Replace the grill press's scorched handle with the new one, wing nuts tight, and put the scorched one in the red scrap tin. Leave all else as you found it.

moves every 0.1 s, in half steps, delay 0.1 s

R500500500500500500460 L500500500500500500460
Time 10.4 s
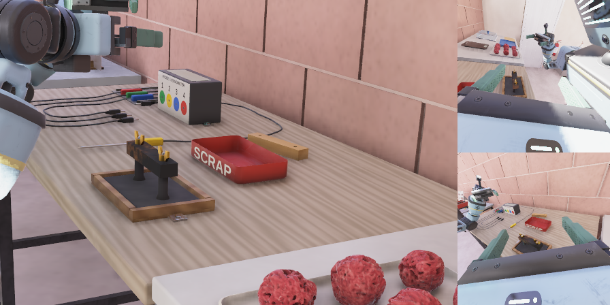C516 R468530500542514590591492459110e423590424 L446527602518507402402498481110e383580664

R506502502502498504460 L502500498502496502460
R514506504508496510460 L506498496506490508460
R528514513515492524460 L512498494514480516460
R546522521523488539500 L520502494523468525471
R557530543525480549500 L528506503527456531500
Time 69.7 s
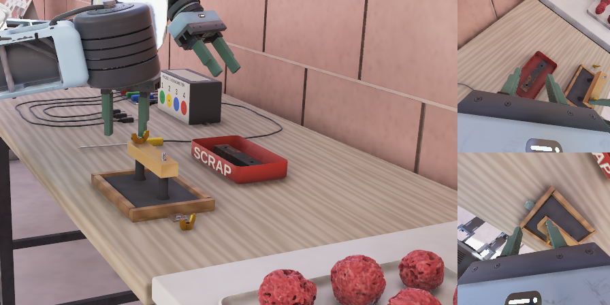C516 R464579560500600500599500483050e471530482 L507556600558571460443500418050e423555666

R500502449e500496449
R487500453e499494457
R477500468e498494473
R469500491
R465500507
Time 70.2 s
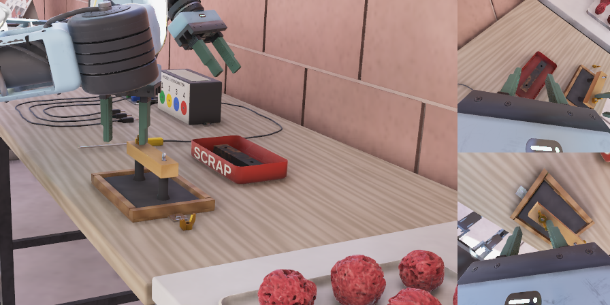C516 R462580550500600500599500483051e470528474 L507556600558571460443500418050e423554666

R470500522
R482500536
R500500542
R511500544
R524500530
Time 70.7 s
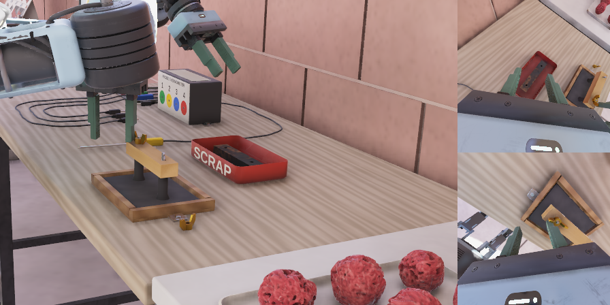C516 R458580558500600500599500483050e470528483 L507556600558571460443500418050e423554666

R535500511
R535500493
R527500480
R515500466
R502502450
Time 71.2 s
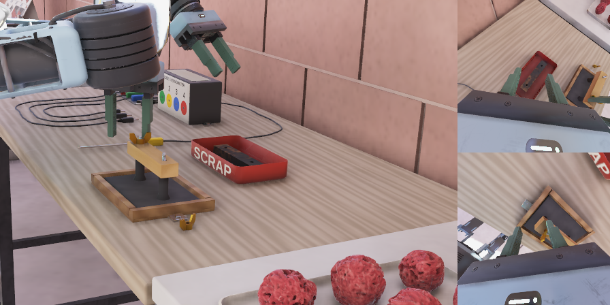C516 R465580559500600501599500484050e471529480 L507556600558571460443500418050e423554666

R488502450
R479500466
R496500489
R521500505
R532502517
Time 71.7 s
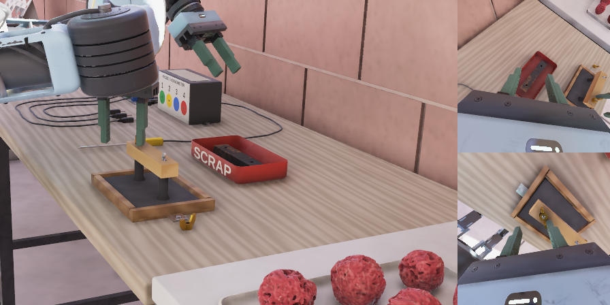C516 R463580550500600500599500484050e471529473 L507556600558571460443500418050e423554666

R527500522
R516500517
R505500507
hold
hold
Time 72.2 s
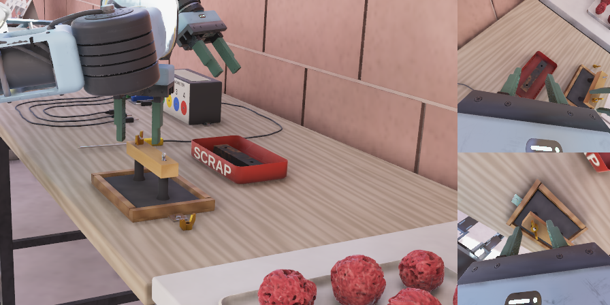C516 R468580554500600500599500483050e471530477 L507556600558571460443500418050e423554666

R500500500500500500460
R500500500500500500460
R500500500500500500460
R500500500500500500471
hold
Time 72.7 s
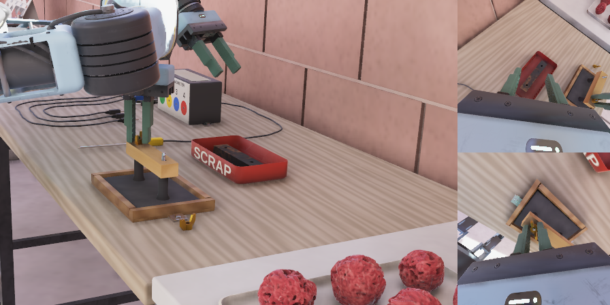C516 R469580554500600500599500483014e471530477 L507556600558571460443500418050e423554666

hold
R498500500500502500500
R500500500500534500500
R502500500500574500500e496482497
R502500500500598500500
R502500500500604500500
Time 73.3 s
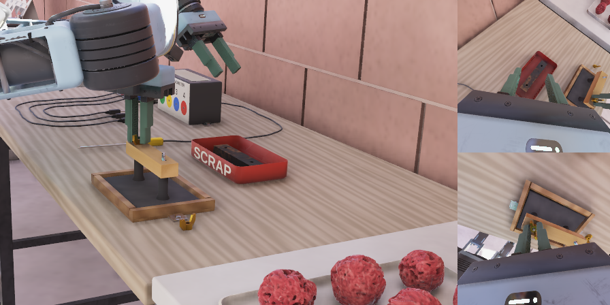C516 R469580554500600500587500450014e471528477 L507556600558571460443500418050e423554666

R502500500502604500500
R502500500502604500500
R502498500500604500500
R500498500500604500500e494476501
R500500500500604500500
